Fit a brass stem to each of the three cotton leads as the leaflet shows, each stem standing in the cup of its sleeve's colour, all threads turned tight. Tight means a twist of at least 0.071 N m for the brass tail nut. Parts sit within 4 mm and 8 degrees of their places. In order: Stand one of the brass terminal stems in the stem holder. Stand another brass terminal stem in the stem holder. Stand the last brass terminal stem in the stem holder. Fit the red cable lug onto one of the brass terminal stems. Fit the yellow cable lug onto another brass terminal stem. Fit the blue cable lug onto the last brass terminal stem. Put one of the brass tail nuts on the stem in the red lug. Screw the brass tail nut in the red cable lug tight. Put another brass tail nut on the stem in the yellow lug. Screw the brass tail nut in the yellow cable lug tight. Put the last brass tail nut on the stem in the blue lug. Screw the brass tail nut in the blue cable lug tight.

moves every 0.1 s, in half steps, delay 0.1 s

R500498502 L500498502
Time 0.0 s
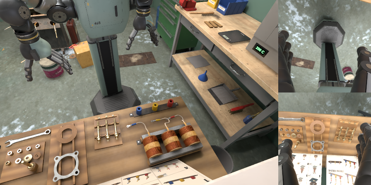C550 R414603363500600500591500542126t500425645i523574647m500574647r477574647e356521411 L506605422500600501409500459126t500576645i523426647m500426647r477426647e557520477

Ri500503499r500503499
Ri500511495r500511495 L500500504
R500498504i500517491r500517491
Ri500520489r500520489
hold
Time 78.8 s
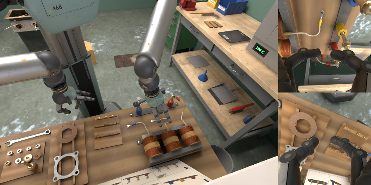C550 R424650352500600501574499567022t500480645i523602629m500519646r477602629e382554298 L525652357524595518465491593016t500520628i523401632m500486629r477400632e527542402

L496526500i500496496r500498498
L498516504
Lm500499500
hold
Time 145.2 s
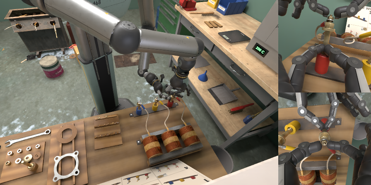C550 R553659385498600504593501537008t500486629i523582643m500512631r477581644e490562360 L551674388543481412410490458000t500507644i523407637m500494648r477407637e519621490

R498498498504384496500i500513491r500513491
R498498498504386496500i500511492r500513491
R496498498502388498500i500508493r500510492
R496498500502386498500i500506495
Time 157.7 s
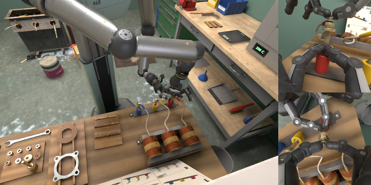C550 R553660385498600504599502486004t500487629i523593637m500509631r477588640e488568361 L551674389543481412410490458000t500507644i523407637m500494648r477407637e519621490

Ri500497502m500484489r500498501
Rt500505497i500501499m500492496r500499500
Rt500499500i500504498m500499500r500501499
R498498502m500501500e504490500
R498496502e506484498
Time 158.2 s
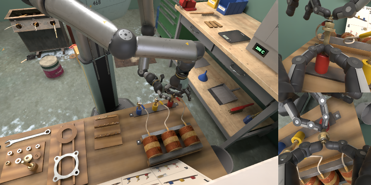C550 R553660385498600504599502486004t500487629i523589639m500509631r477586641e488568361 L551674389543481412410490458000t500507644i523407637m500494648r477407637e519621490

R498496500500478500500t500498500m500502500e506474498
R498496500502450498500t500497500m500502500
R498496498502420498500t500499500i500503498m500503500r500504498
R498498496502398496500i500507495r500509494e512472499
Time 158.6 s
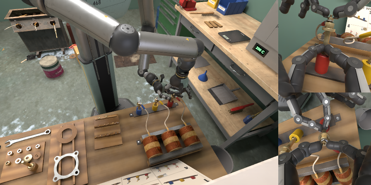C550 R554659386498600504600501505007t500486629i523592638m500511631r477587640e489564360 L551674389543481412410490458000t500507644i523407637m500494648r477407637e519621490

R498498500502388496500i500508493r500511492
R496498500502384496500r500511492
R496498498502386498500i500504497r500508494
R498498498502386498500r500505496
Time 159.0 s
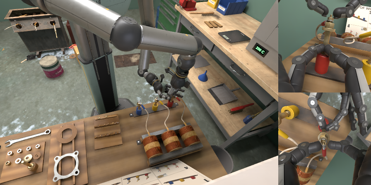C550 R553659386499600504565498576010t500486629i523597634m500513631r477597633e491558360 L551674389543481412410490458000t500507644i523407637m500494648r477407637e519621490

R498500500502388496500
R496500498502386496500i500504496
R496498496502386498500i500504496r500502498
R498498496502382498500
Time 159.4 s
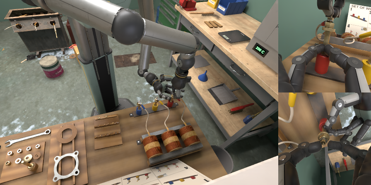C550 R553659386499600504485496599009t500486629i523599633m500513631r477601631e493552360 L551674388543481412410490458000t500507644i523407637m500494648r477407637e519621490

R498498498502384496500
R496500498502388496500e506482505
R496500496502414498500
R498500498502460500500e500504504
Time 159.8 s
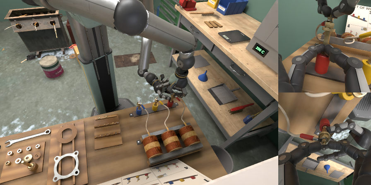C550 R553659386499600504414497551009t500486629i523598633m500513631r477601631e494546362 L551674389543481412410490458000t500507644i523407637m500494648r477407637e519621490

hold
hold
hold
R496502498t500503500m500496500r500502498
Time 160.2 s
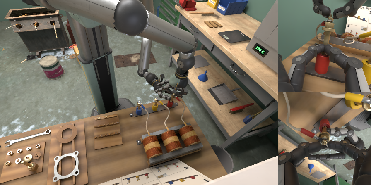C550 R553659386498600504406497535009t500486629i523598633m500513631r477601631e494547362 L551674389543481412410490458000t500507644i523407637m500494648r477407637e519621490

Rt500505500m500494500
R496502498
R498500500500504500500t500499500m500497500e496512500
R496502500500528500500t500505496i500503498m500490494r500501499e494524495
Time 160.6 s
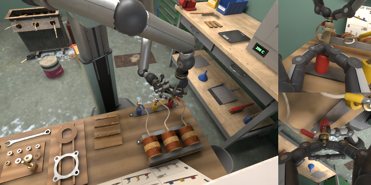C550 R553660386498600504407497535005t500488630i523598633m500510632r477600631e494547362 L551674389543481412410490458000t500507644i523407637m500494648r477407637e519621490

R496502500500558502500t500511492i500499500m500482487r500498501
R498502500500588502500i500497502r500496503
R498502500498608502500t500513492i500495504m500482487r500496503
R498500500498614504500i500494505m500481487r500497502e498526504
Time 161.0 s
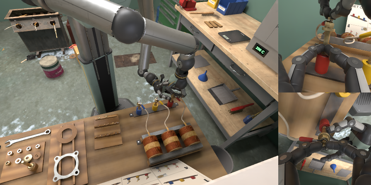C550 R553660386499600504435496576005t500487629i523597634m500509631r477594636e493552360 L551674389543481412410490458000t500507644i523407637m500494648r477407637e519621490

R498500500498614504500t500513491i500493505m500480486
R498502500498612504500t500514491i500494504r500500499
R498502500498616502500m500479485r500501499
R498502500498616502500t500515490i500495503m500478484
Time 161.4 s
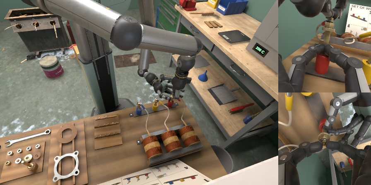C550 R553660386498600504516496599005t500487629i523590639m500509631r477588640e491558360 L551674388543481412410490458000t500507644i523407637m500494648r477407637e519622490

R498502500500616504500
R496502500500618504500i500494503m500477483r500503498
R496502500498616502500t500516489m500476482
R496502498498614502500i500495502r500503498e496520504
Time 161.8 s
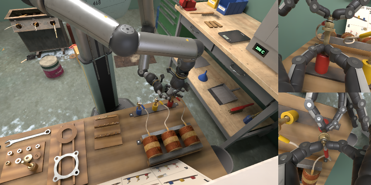C550 R553660386498600504587499550004t500488629i523585642m500509631r477586642e489564360 L551674389543481412410490458000t500507644i523407637m500494648r477407637e519621490

R496502498498610504500i500495502
R496502498498572502500
R496502500500528500500
hold
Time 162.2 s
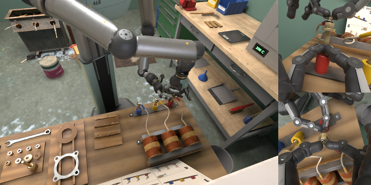C550 R553660385498600504599502487004t500488629i523579644m500509631r477587641e488568361 L551674389543481412410490458000t500507644i523407637m500494648r477407637e519621490

hold
R496500500t500509494m500486491r500501499
Rt500501500m500498500r500501500e504492500
R496498498t500499500m500501500
R498498498500494500500e506486502
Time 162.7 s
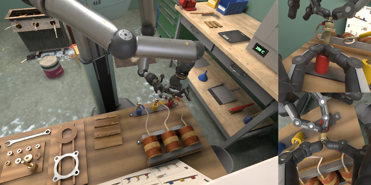C550 R553660385499600504599502486004t500488629i523579644m500509631r477585642e488568361 L551674389543481412410490458000t500507644i523407637m500494648r477407637e519621490

R498498498500470500500t500498500e508474501
R498496500502442498500t500498500m500502500
R498496498502414496500t500498500i500506497m500503500r500503498
R498498496502394496500i500511494r500507495e510470499
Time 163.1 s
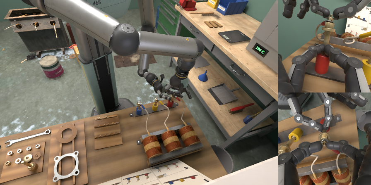C550 R553659386498600504600501509006t500486629i523579644m500510631r477587641e490564360 L551674389543481412410490458000t500507644i523407637m500494648r477407637e519621490

R496500498502386496500i500514492r500511492
R498498500502386496500i500513492r500510492
R498498500502386498500i500511493r500509493
R496498498502386498500i500509494r500506495
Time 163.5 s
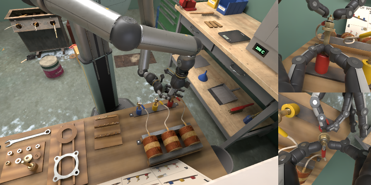C550 R553659386499600504560497580010t500485629i523592637m500513631r477596635e491558360 L551674389543481412410490458000t500507644i523407637m500494648r477407637e519621490

R496498498502384496500i500507495
R498498498502386496500
R498498498502384496500i500502498
R496498498502384496500t500501500
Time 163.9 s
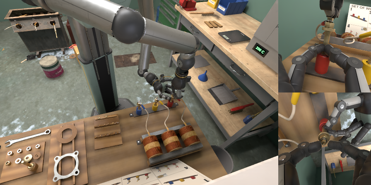C550 R553659386498600504477496597010t500485629i523601631m500513631r477602630e493551360 L551674388543481412410490458000t500507644i523407637m500494648r477407637e519621490

R496500496502388498500i500501499
R498502496502392498500e505488510
R498500498502426498500
R496500498502470498500
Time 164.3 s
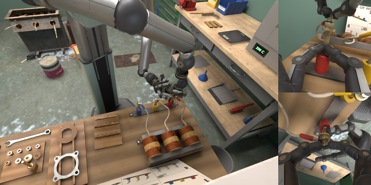C550 R553659386498600504412496547009t500486629i523602629m500513631r477602630e495546362 L551674389543481412410490458000t500507644i523407637m500494648r477407637e519621490

hold
hold
R500500498500502500500t500501500m500498500e500510504
Rt500504500m500495500e502514504
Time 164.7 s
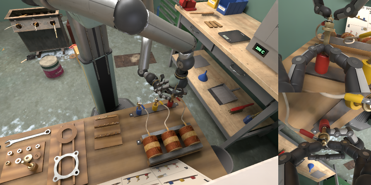C550 R553660386498600504406497535009t500486629i523602629m500513631r477602630e494546362 L551674388543481412410490458000t500507644i523407637m500494648r477407637e519622490

Rt500505500m500494500
R498498500500506500500m500494500
R496500500500530502500t500502498m500495497e498520500
R496502500500558502500t500503497i500497502m500494495r500499501
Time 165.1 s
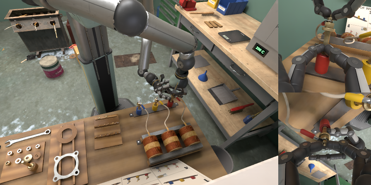C550 R553660386498600504407497537005t500488630i523602629m500510632r477602630e494547362 L551674389543481412410490458000t500507644i523407637m500494648r477407637e519621490

R498502500498586502500i500496504r500498502
R498500500498606504500i500495504r500497502
R498500500498612504500t500504497i500495504m500493496r500497503
R498500500498610502500e498522502
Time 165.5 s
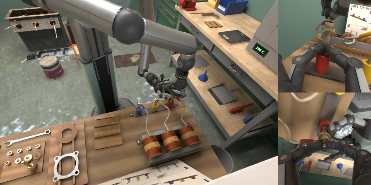C550 R553660386498600504445495583005t500487630i523599632m500510631r477600631e492554360 L551674389543481412410490458000t500507644i523407637m500494648r477407637e519622490

R498500500498612502500t500505496i500496503m500492495r500495504
R498500500498616504500t500506496m500491495r500496503
R498500500498618504500t500507496i500497502m500490495
R498500500496618504500i500497502m500489494r500497502
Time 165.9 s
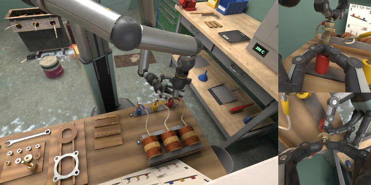C550 R553660386498600505527496596005t500487629i523594636m500510631r477596635e491559360 L551674388543481412410490458000t500507644i523407637m500494648r477407637e519621490

R498500500496616502500i500497502r500497502
R498500500498614502500t500508495i500497502m500488493r500496503
R498500500498614502500
R496500500498610504500t500509494i500497502m500487492r500496502
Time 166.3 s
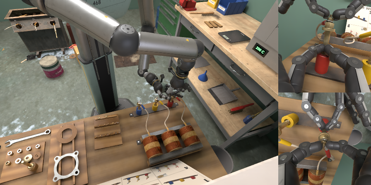C550 R554660385498600504592500540005t500487629i523591638m500510631r477593637e489565361 L551674388543481412410490458000t500507644i523407637m500494648r477407637e519621490

R496500500500572502500
R498500500500528500500t500510494i500497502m500485491r500498501
Rt500511493m500484490r500498501
hold
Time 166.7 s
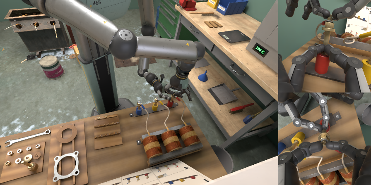C550 R554660385498600504599503486005t500487629i523589640m500510631r477589639e488568362 L551674388543481412410490458000t500507644i523407637m500494648r477407637e519621490

Rt500509494i500498501m500486492r500498502
Rt500504498i500499500m500494497r500500501e504490500
R498498500t500499500i500501499m500500501r500501499
R498496500i500502499m500501500
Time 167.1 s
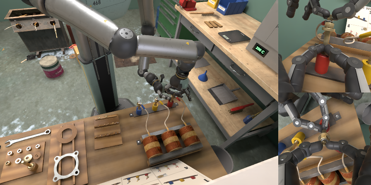C550 R554660385498600504599503486005t500487629i523586641m500510631r477588640e489568362 L551674388543481412410490458000t500507644i523407637m500494648r477407637e519621490

R496496500500496500500t500498500e504486498
R498496498500474498500m500502500e508472495
R498496496502444498500i500503498m500502500r500504498
R498498498502416498500i500507495r500507495
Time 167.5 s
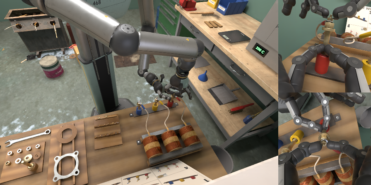C550 R554659386498600504600502501008t500486629i523588640m500511631r477588639e490564361 L551674389543481412410490458000t500507644i523407637m500494648r477407637e519621490

R498498498502396496500i500510493r500510493e510474499
R498498498504384496500i500510493r500509493
R496498498504382498500i500508494
R496498500502386498500i500505496r500505496
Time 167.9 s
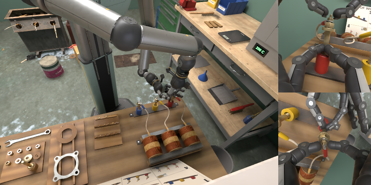C550 R553659385498600504570498572009t500486629i523599632m500512631r477598632e491559360 L551674389543481412410490458000t500507644i523407637m500494648r477407637e519621490

R496498500502388496500
R496500498504388496500
R498498496504386496500i500501499
R498498496502382496500
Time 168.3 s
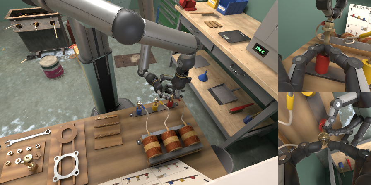C550 R553659386498600504491495599009t500486629i523602630m500512631r477602630e493553360 L551674388543481412410490458000t500507644i523407637m500494648r477407637e519621490

R496498498502384496500
R498500498502386496500
R498500498502390498500e503488510
R496500498502422498500
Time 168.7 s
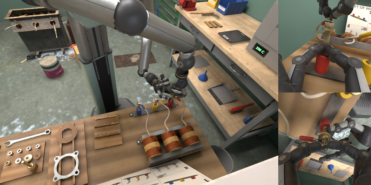C550 R553659386498600504418496557009t500486629i523601630m500512631r477602630e494547362 L551674389543481412410490458000t500507644i523407637m500494648r477407637e519621490

R496500500502466498500
hold
R498500498i500502498
hold
Rt500501500i500501499m500499500e500512500
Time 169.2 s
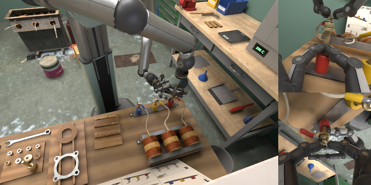C550 R553659386498600504406497535009t500486629i523601630m500512631r477602630e494546362 L551674388543481412410490458000t500507644i523407637m500494648r477407637e519621490

R496500498t500505500m500495500
R496502498m500494500
R498502496t500502500i500502498
Rt500501498m500497498
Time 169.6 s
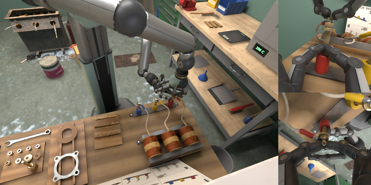C550 R553660386498600504406497535005t500487630i523601631m500510632r477602630e494547361 L551674388543481412410490458000t500507644i523407637m500494648r477407637e519621490

R496502498500520502500t500507495i500500499m500488492r500497503e500522502
R498502498500550502500t500513491i500497502m500480486r500495504
R498502498498580502500t500516489i500494505m500476482r500494505
R498502498498602504500i500494504r500494505
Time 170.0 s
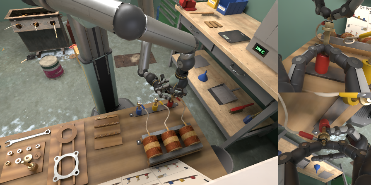C550 R553660386498600505414496551005t500487630i523598633m500510631r477600631e493551361 L551674388543481412410490458000t500507644i523407637m500494648r477407637e519621490

R498502498498614504500t500516489i500496503r500494505
R498502498496612504500i500497502r500493505e494524504
R498502498496614504500i500494504r500493505
R498502500498614502500i500496503r500493504
